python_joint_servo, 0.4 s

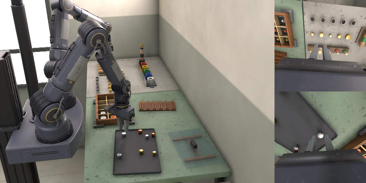R joints -29 44 -7 118 -28 30 4, 368 -62 52, 0 0 -100, -71 71 0, 26. L joints 43 11 0 97 -17 58 -36, 323 518 185, 0 0 -100, 0 100 0, 14. Torso joints 577. Base. Camera 291 -1314 840, 11 90 -43, 99 -13 -3
right.servo_j([-0.506, 0.759, -0.128, 2.059, -0.486, 0.517, 0.067])
right.gripper.move(0.026)
left.servo_j([0.758, 0.198, -0.007, 1.698, -0.295, 1.016, -0.636])
left.gripper.move(0.014)
torso.move(0.577)
base.move(0.000, 0.000, 0.000)

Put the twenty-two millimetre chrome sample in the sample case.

right.servo_j([-0.508, 0.815, -0.146, 2.056, -0.501, 0.463, 0.084])
right.gripper.move(0.033)
